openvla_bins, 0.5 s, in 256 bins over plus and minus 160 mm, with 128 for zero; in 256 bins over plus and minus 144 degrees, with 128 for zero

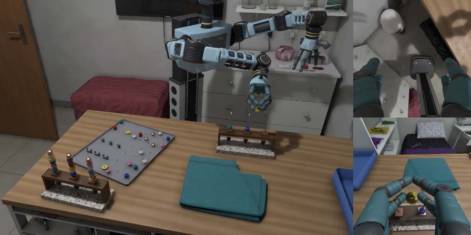R 334 -50 1180, -18 86 -48, -98 -10 19, 0, tips 19 -6 130, 19 7 130, -19 18 131, -19 -18 131. L 627 -256 1415, 0 85 52, -78 33 -53, 112, tips 19 66 131, 19 -66 131, -19 -66 131, -19 66 131. Base. Camera 1657, 0 -85 -52

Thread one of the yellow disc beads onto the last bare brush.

144 132 130 127 126 128 0 128 128 128 128 128 128 128 128 128 128 128 128 128 128 128 128 128 128 255 128 128 128 128 128 128 128 128 128 128 128 128 128 128 128
